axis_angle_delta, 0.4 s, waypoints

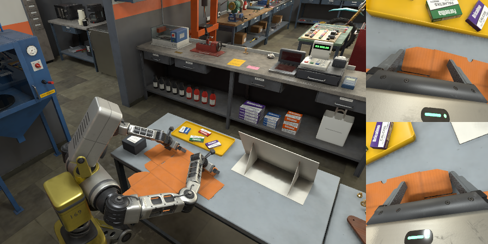R 684 -115 820, 64 10 -76, 8 -99 -7, 110. L 662 155 820, 64 1 -77, 9 -99 7, 110. Base. Camera -136 -839 1883, 54 63 -56, 75 -66 -3

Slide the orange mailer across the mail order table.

right position: -0.2 0.7 1.4; rotation: 0.98 0.14 -0.17 0.5
left position: -0.1 1.8 1.3; rotation: -0.84 0.18 -0.52 0.6
base: 0.0 0.0 0.0
